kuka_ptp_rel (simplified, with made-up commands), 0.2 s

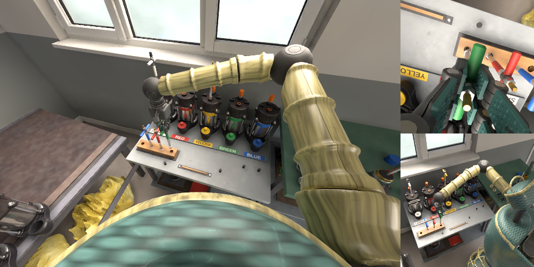R joints 101 8 75 100 -81 -76 -75, 623 201 265, -1 0 -100, 27 96 -1, 12. Torso joints 658. Base. Camera 127 2 822, 64 2 -77, 3 -100 0

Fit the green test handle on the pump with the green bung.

PTP_REL {A1 1.67, A2 1.97, A3 1.28, A4 1.02, A5 1.60, A6 -1.42, A7 -1.08}
GRIP(7.1)
